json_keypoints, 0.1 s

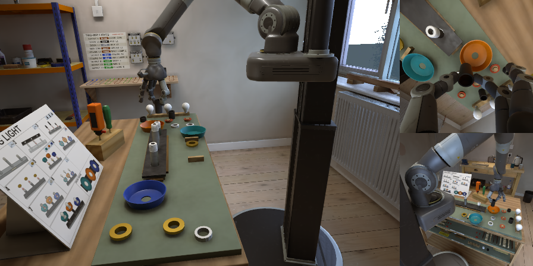R 601 -106 173, 0 0 -100, 88 -48 1, 29, tips 0 -29 175, 30 95 176, 0 24 177, -30 95 176. Base. Camera 123 1091 476, 21 -91 -35, -98 -21 -3
{"arm": {"points": [600.2, -105.6, 292.8, 579.0, -94.3, 172.6, 622.3, -117.9, 172.9], "thumb": [0.0, -28.5, 175.3], "index": [30.3, 94.8, 175.9], "middle": [0.0, 24.1, 177.2], "ring": [-30.3, 95.3, 176.3]}, "base": [0.0, 0.0, 0.000]}

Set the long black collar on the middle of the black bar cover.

{"arm": {"points": [583.2, -49.7, 306.6, 567.1, -44.0, 186.6, 600.1, -54.2, 186.7], "thumb": [0.0, -16.9, 171.8], "index": [30.3, 94.3, 175.8], "middle": [0.0, 6.5, 171.6], "ring": [-30.3, 94.9, 176.5]}}
